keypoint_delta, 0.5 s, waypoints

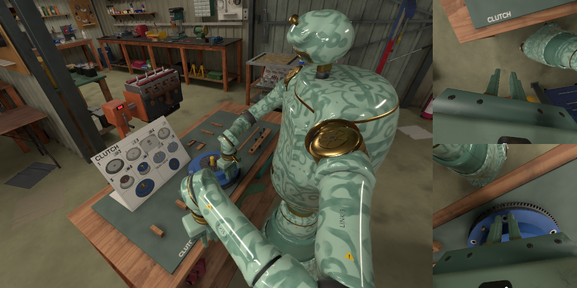R 14 690 675, 0 100 0, -72 0 -69, 14. L -56 542 291, 0 100 0, 87 0 50, 21. Base. Camera 750, -4 59 80, 100 7 0

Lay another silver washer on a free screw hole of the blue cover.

R500506500511500510489500490 L500500501 B500499501
